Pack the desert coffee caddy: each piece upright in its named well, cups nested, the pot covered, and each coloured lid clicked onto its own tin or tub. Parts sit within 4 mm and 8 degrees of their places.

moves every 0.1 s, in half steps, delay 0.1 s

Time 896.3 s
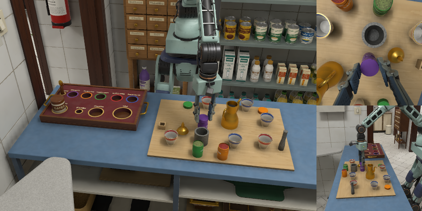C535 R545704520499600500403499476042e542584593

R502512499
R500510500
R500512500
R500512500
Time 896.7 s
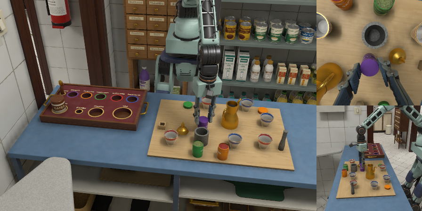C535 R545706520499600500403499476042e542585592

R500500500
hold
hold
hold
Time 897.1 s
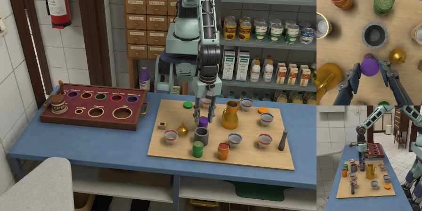C535 R545706520499600500403499476042e542586592

hold
hold
R500500500500500500510
hold
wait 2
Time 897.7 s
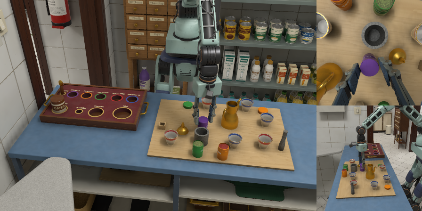C535 R545706520499600500403499476052e542586592

hold
R500488500
R499474502500500500470
R499478504
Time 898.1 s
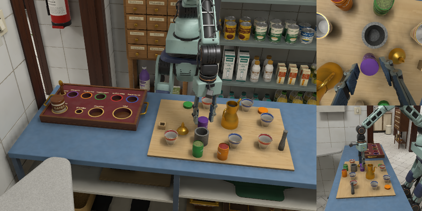C535 R545704520499600500403499476052e542585592

R501490502
hold
hold
hold
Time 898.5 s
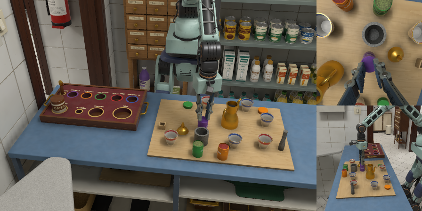C535 R545702520499600500403499476022e542583594

R500502500
R500514500
R500526500
R498534501
R498544501
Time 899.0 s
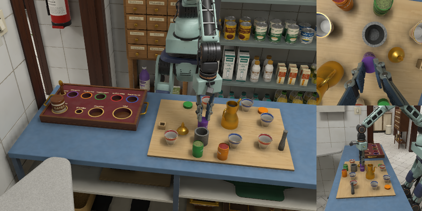C535 R545703520499600500403499476022e542584593

R498548501
hold
hold
R498520501
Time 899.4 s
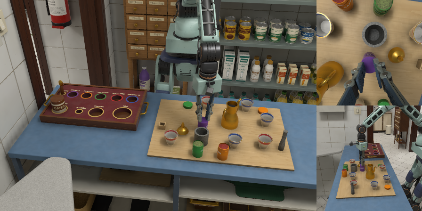C535 R545703520500600499403500476023e542585592

R498498501502500499533
R498492501500500500500
hold
hold
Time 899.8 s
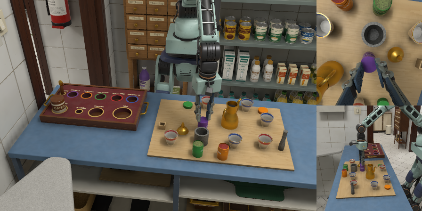C535 R545703520500600500403500476036e542584593

hold
hold
R500502500
R500512500
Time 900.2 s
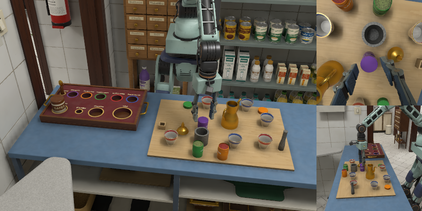C535 R545702520500600500403500476056e542583594

R500524500
R500526500
R500522500
R500514500
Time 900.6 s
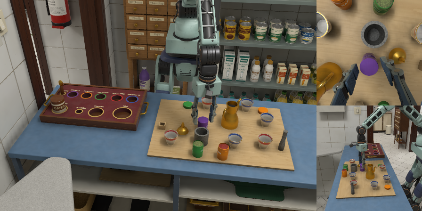C535 R545707520500600500403500476056e542585592

hold
hold
R500498500500500500474
hold
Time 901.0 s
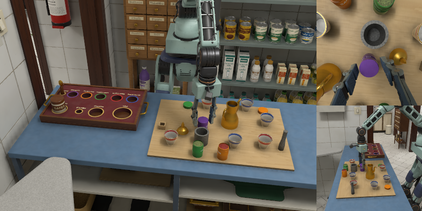C535 R545708520500600500403500476056e542586592

hold
hold
hold
hold
